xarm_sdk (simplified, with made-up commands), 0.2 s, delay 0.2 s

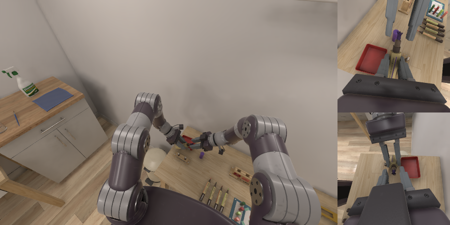R 461 34 131, 0 71 -70, 100 1 1, 34. L 461 87 85, 0 -71 -71, -100 -1 1, 27. Base. Camera 19 28 845, 64 23 -73, 34 -94 0
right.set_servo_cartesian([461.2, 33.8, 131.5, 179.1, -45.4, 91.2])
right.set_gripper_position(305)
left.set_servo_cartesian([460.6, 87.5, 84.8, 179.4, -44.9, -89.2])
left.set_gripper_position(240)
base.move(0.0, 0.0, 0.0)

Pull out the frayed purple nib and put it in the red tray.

right.set_servo_cartesian([461.5, 43.4, 123.4, 179.2, -45.4, 91.1])
left.set_servo_cartesian([460.7, 87.6, 84.8, 179.4, -44.9, -89.2])
left.set_gripper_position(0)
base.move(0.1, 0.0, 0.0)
